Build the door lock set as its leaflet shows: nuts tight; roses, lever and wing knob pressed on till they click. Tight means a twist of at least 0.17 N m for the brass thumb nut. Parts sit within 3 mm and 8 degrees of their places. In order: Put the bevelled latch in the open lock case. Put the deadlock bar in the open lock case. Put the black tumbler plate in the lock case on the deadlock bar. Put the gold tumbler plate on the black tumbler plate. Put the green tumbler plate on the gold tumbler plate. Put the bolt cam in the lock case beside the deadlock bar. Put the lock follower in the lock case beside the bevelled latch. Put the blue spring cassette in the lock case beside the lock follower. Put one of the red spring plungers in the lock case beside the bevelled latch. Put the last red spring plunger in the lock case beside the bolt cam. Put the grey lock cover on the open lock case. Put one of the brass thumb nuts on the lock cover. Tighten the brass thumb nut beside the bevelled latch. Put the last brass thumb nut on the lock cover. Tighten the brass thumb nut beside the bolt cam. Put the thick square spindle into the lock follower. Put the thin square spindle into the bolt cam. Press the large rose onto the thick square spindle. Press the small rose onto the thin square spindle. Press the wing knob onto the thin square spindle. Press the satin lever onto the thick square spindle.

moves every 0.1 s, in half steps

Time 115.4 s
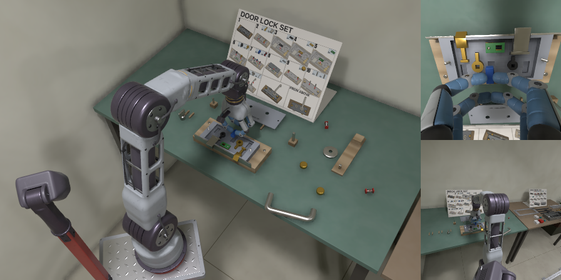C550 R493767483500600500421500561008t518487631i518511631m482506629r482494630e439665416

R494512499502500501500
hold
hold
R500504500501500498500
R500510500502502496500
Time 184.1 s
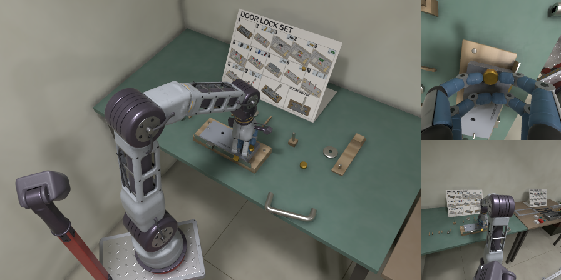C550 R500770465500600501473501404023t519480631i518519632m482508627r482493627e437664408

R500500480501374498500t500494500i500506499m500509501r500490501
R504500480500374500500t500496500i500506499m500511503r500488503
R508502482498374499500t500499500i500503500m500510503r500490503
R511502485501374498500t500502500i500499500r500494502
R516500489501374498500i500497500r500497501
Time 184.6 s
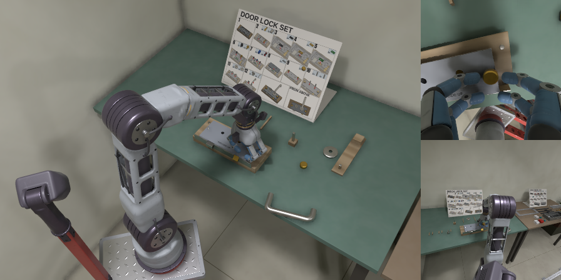C550 R501770460501600502574501433032t519477631i518524631m482520630r482481630e436663406

R518500493500374500500r500498501
R519500495498374499500
R518500499499374497500m500501501
R518498504501374498500m500501500
R517500510501374498500m500501500
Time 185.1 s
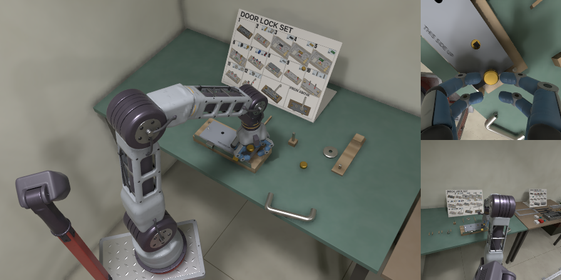C550 R506770459501600501592499538028t519478631i518522631m482521631r482479631e438664408

R516500514500374500500
R512500516498374499500
R510500517501374498500
R504500517501374498500
R501500518501374498500
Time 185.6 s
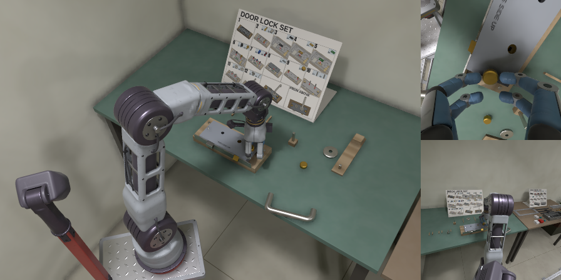C550 R509770463500600501506498600028t519478631i518522631m482521631r482479631e441665410

R496500520501374498500
R492500518500374500500
R487498514498374499500
R484500511499374497500
R482500507501374498500
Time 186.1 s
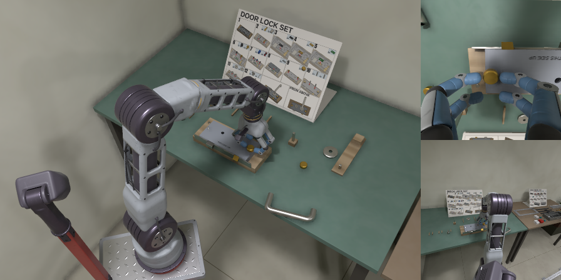C550 R506770468501600501413500549028t519478631i518522631m482522631r482479631e441665412

R481500505500374500500
R482500501500374500500
R484500497501384498500
R489500495501424498500
R495500498500470500500
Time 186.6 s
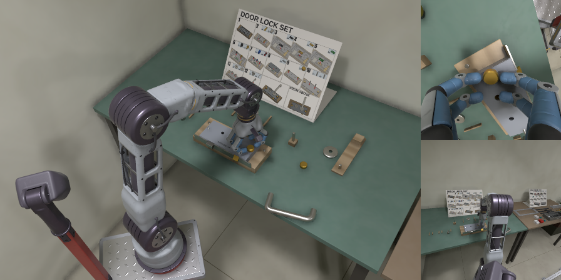C550 R502770468501600502411501454028t519478631i518522631m482522631r482479631e439664410

hold
hold
Rt500502500i500498500m500498500r500502500
R502500501500502500500t500505500i500495500m500495500r500505500
Ri500495500
R500500500500504500500t500504500i500495500m500495500r500505500
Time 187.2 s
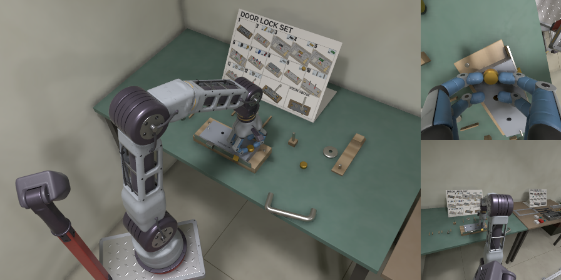C550 R502770468500600501412501453022t519482631i518519631m482518631r482482631e439664410

R500500500t500498500i500500499m500495500r500505500
R502502501500510500500t499499499i500498499m500499500r500501500
R507502503500552500500t499507495i500487493m500489494r500511494
R515500505500596500500t500516491i500476485m500480486r500520486
R519500502499620502500t500520487i500470478m500474479r500526479
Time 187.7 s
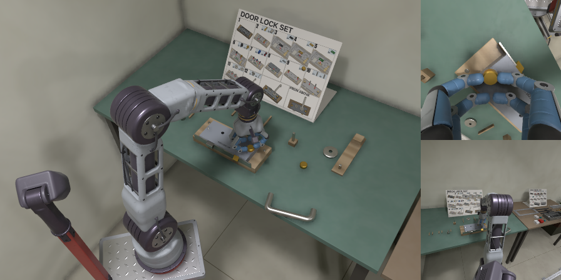C550 R504770468501600501401501486019t518482630i518517630m482507626r482494626e440665411

R521500498501624503500m500482487r500518487
R518498493500626500500t500521487i500468478m500481487r500519487
R517498490500626500500
R514498489499626502500m500480486
R511500485501626503500r500519486
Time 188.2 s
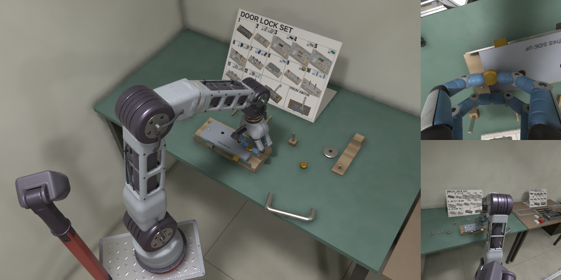C550 R508770466500600501435499576018t517483630i518517630m482506626r482495626e442665412

R507500484500626500500
R504500482500626500500t501520487i500470479m500482486r500518487
R499500482499626502500t501519488i500471480m500483488r500517488
R495500482501626503500t501518488i499472481m500484488r500516489
R489500484500626500500t501517489i499473482m500485489r500515490
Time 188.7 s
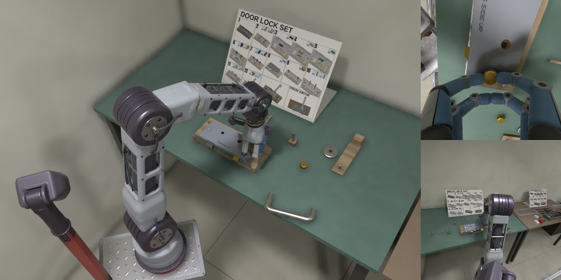C550 R508770461500600501550499587018t517483631i518517631m482506626r482495626e441664410

R486500487500626500500t501516490i499475484m500486491r500514491
R484500491500626500500i499475485m500487492r500513492
R483500495501626503500t501515491i499476485m500488492r500512492
R481502498501626503500t501514491i499478486m500489492r500511493
R481500503499626502500t501513492i499479488m500490494r500510494
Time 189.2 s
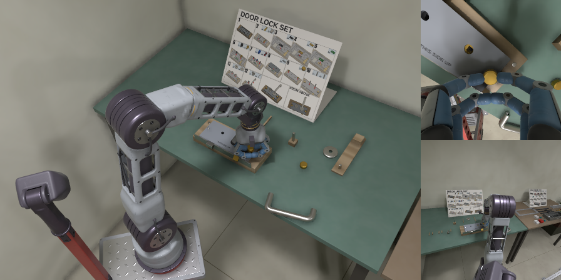C550 R504770459500600502600500504018t517483631i518517631m482506627r482495626e437664407

R482500507499626502500i499480489m500491495r500508495
R484500511500626500500t501512493i499481489m500492495
R487500514500626500500i499482490m500493495r500507496
R490500517499626502500t500511494i499483491m500494496r500506497
R494500519501626503500i499483491r500505497
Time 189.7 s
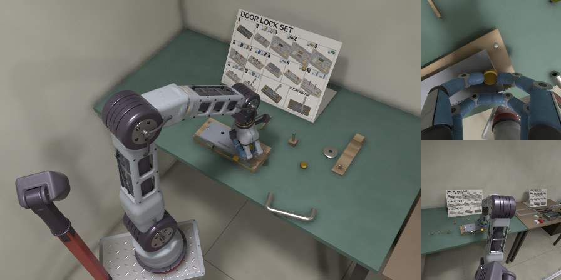C550 R500770462501600501537501407018t519483631i518517631m482506627r482495627e436663407

R497500521501626503500t500510494i499484491m500495496
R502500521500626500500i499484492m500495497
R505500518499618502500i499484492
R506500511500576500500i499484492
R503500503500530500500i499484492
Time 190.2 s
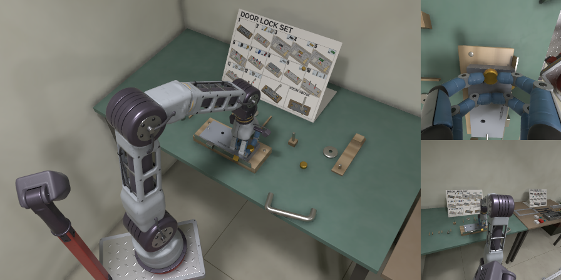C550 R500770466500600501443501418019t519483631i518517631m482506627r482495626e437664409

R502500501i499484492
hold
Rt500507496i499488494m500496498r500503498
Rt500502499i500495498m500499499r500501499
Rt500499500i500499500m500501500r500499500
R500500500500498500500i500500501
R498500499500488500500t500499500i500500499m500501500
R496502494500448500500t500499500i500500499m500501500r500499500
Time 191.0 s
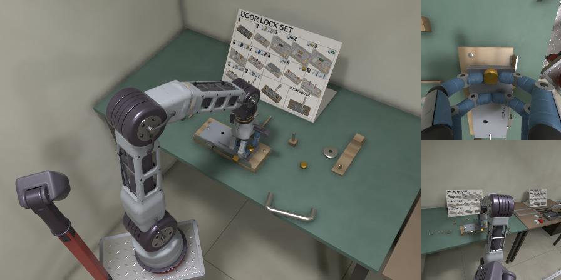C550 R500770466501600501443501418022t519481631i518519632m482508627r482493627e437664409

R495502487500404500500t500497500i500502499m500503500r500497500
R497500481500380500500t500494499i500506499m500509501r500491501
R500500480500374500500t500496499i500506499m500511502r500488502
R504500480501374498500t499500500i500503500m500510503r500489503
R508500482501374498500i500499500
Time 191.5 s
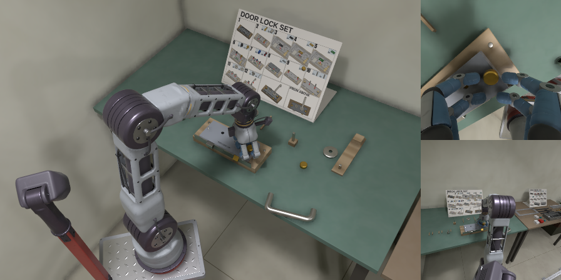C550 R500770462500600501538501407033t519476630i518525631m482518629r482482629e436663407

R511500485500374500500i500497500
R514500489498374499500t500501500i500497500
R517500492499374497500r500499501
R519500495501374498500m500501500
R520500500500374500500
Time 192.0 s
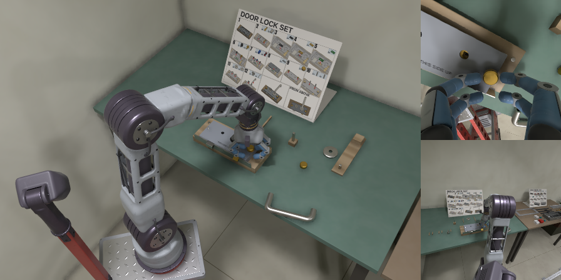C550 R504770459501600501600499494028t518478631i518522631m482521630r482479631e437664407

R520500504500374500500
R518500508501374498500
R515500511501374498500
R511500516499374497500
R509500519499374497500
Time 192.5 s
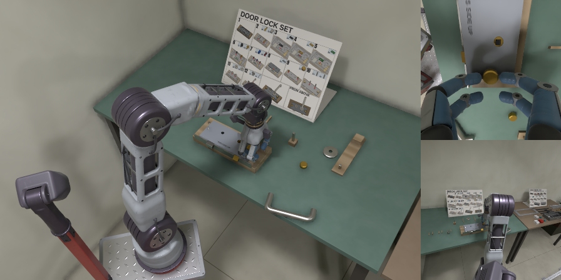C550 R508770462500600501549499587027t518478631i518522631m482521630r482479631e440664409

R505500519500374500500
R501500518500374500500
R496500518501374498500
R490500517501374498500
R486500516501374498500
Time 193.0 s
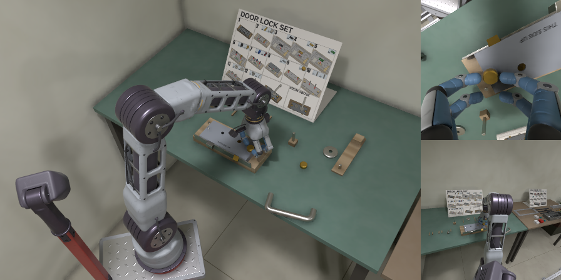C550 R508770466500600502452499588027t518478631i518522631m482521630r482479631e442665412

R486500511501374498500
R483500508499374497500
R481500505498374499500
R480498500500374500500
R482500496500382500500
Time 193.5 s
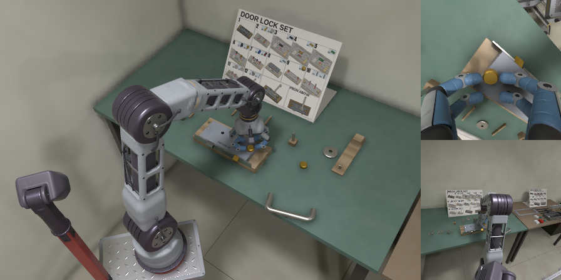C550 R503770468500600501401500484027t518478631i518522631m482521630r482479631e440665411

R489500495501424498500
R496500498500470500500
hold
R500500500500500500500
Rt500502500i500498500m500499500r500502500
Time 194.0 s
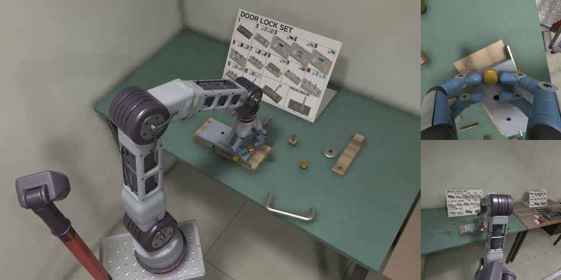C550 R502770468500600501412501452027t518478631i518522631m482521630r482479631e439664410

Rt500505500i500495500m500495500r500505500
R502500501500502500500t500505500i500495500r500505500
R502500501500504500500t500504500i500495500m500495500r500505500
Rt500498500i500500499m500495501r500505500
R500502500500502500500i500500499m500495500r500505500
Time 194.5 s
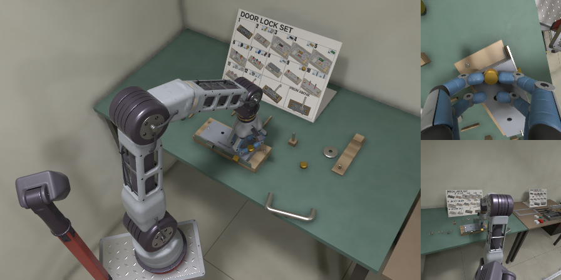C550 R502770468500600501412501453022t518481631i518519632m482516631r482485631e439664410

R500502500500504500500m500495500r500505500
Rm500495500r500505500
R500500500500502500500m500495500r500505500
R500500500500502500500m500495500r500505500
Rm500495500r500505500
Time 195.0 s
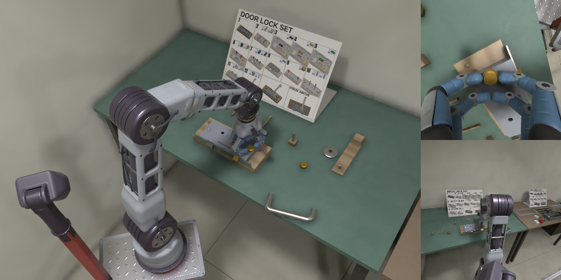C550 R502770468501600501410501455024t518480631i518520631m482508631r482492631e439664410

R501500503500504500500t500506497i500493497m500495496r500505496
R501500503500512500500t500515493i500482490m500484488r500516488
R507500503500548500500t500520487i500472481m500476478r500524478
R514500502499588502500t500520487i500471479m500474478r500526477
R517500501499612502500t500521487i500469479m500474478r500526478
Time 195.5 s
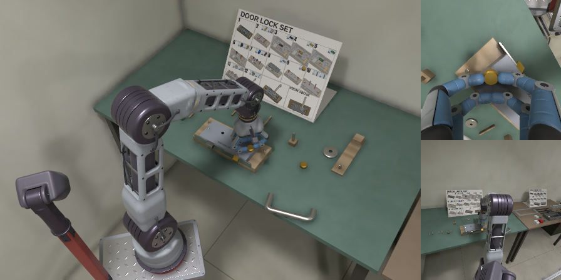C550 R504770468500600501401500487019t518483630i518518630m482505628r482495628e440665411

R518498499500616500500t501521487m500474479
R517498496500616500500
R515500491502616501500i500469478
R512500488502618501500
R509502484499618502500
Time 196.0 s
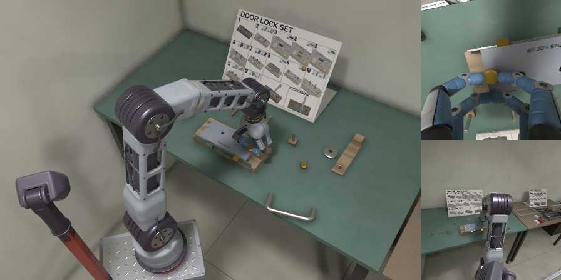C550 R508770467501600502430499572019t519483631i518518631m482505629r482495629e442665412

R505502483499618502500
R503502484499616502500
R498502484499616502500
R494500484500618500500
R491500485500618500500
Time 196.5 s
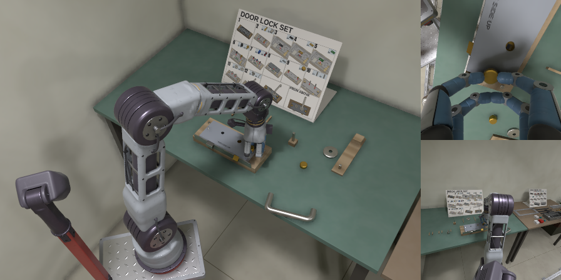C550 R509770462500600501536499593019t519483631i518518631m482505629r482495629e441665410

R489502486502618501500
R485502489502618501500
R484500493499618502500
R482500496499616502500
R482502501500616500500
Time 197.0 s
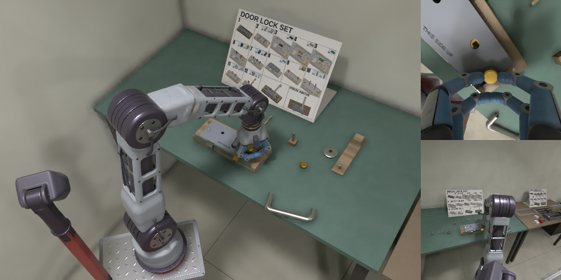C550 R505770459500600501597500526019t519483631i518518631m482505629r482495629e438664407

R482500505500618500500
R483500508499618502500
R484500511501618503500
R486500511502618501500
R488500512499618502500
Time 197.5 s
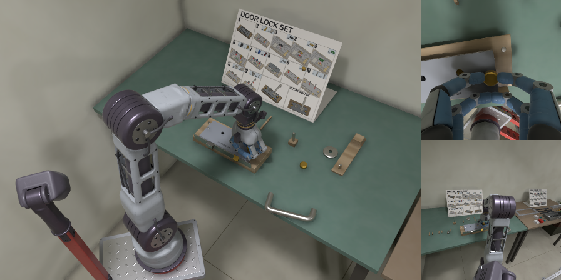C550 R501770461501600502563501423017t519484631i518517631m482505629r482495629e436663407

R489500510499610502500
R492500508499572502500
hold
hold
hold
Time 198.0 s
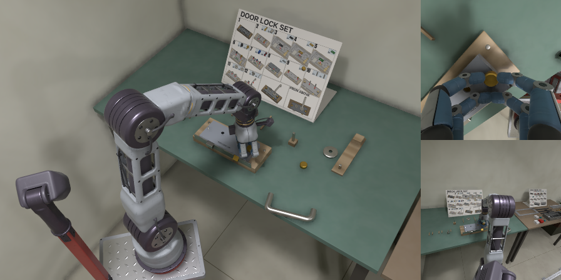C550 R501770463500600501517501401017t519484631i518517631m482505629r482495629e437664408

R494500499500512500500
R493500501500526500500
R492502503500540500500t499521485i501470477
R493502506500548500500i501470477
R491500505500534500500i501470478
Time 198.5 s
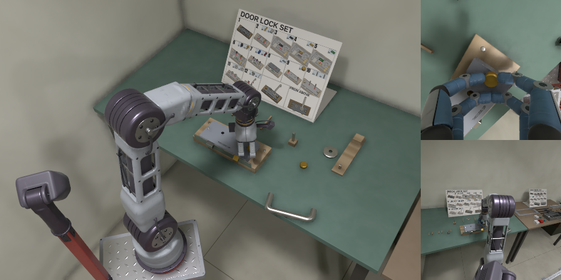C550 R501770464501600501493501400018t518484631i518517631m482505629r482495629e437664408

R490500502500516500500i501470478
hold
hold
Rt501517488i500476484m500479484r500521484
Rt501506497i500491496m500492496r500508496
Rt500499500i500499500m500499500r500501500
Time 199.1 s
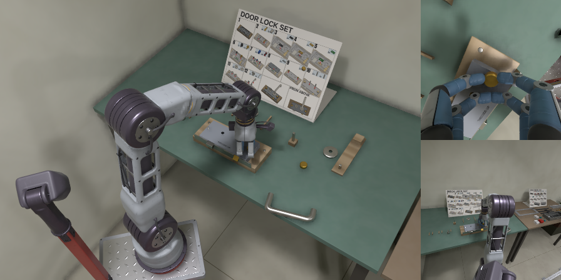C550 R501770464501600502487502401018t518484632i518518631m482505629r482495630e437664408

Ri500501500m500501500r500499500
Rt500499500
Rt500499499i500500499m500500499r500500499
Rt500497499i500501499m500502499r500498499
Rt500494499i500505499m500508500r500492500
Rt500492500i500510499m500515501r500485501
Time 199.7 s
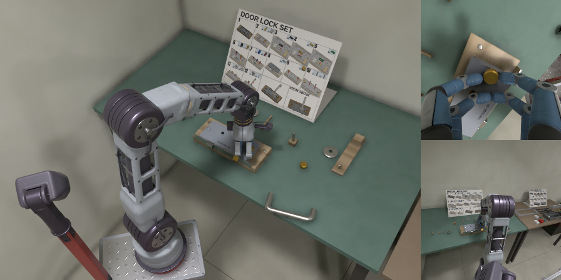C550 R500770464501600501486502401027t518479631i518521631m482509629r482491629e436664408

Rt501496500i500508500m500514501r500486501
Rt501500500i500503500
Ri500498500
Ri500497500r500498500
Ri500497500
Ri500497500
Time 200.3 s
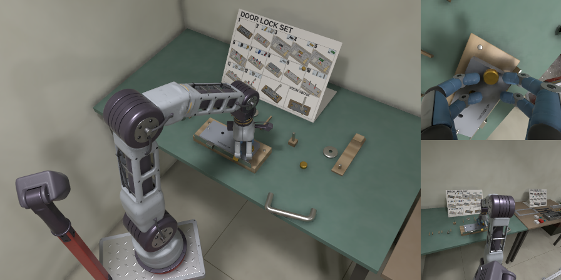C550 R500770464501600501486502401033t519476631i518525630m482523630r482477630e436664408

hold
hold
R503476499500496500500t500499499i500501500m500502500r500498500
R507452499500486500500
R527448494500454500500t500499500
R545466492500420500500i500501500
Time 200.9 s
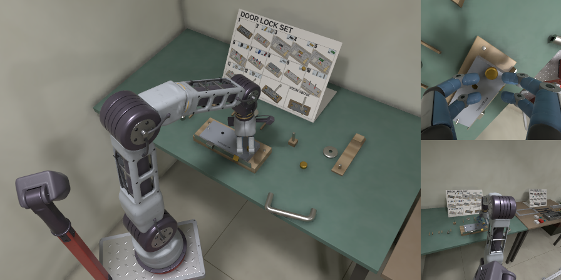C550 R502763464501600502501502400034t519475630i518525631m482525630r482475631e435663406

R556484487500398500500
R558496486498392499500
R560500487498390499500
R560500487498390499500
R558500486500390500500
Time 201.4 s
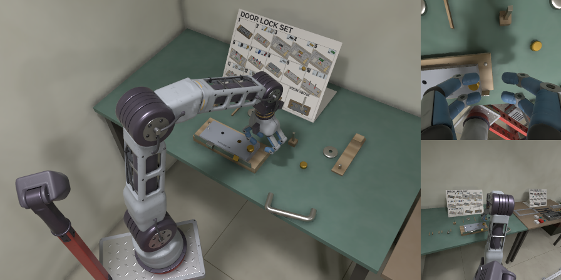C550 R515761461500600501575501434035t519475631i518525631m482525630r482475631e443665410

R558502486501390498500
R560502487501388498500
R560500487501388498500
R559500489498390499500
R558500486498390499500
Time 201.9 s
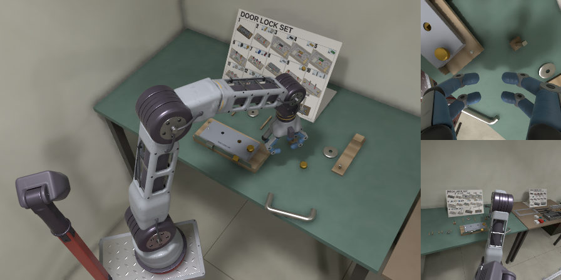C550 R532761457500600501594500535035t519475631i518525631m482525630r482475631e453668413

R558500486500390500500
R558500486500390500500
R558502488500390500500
R558506488500394500500
R546530490500414500500
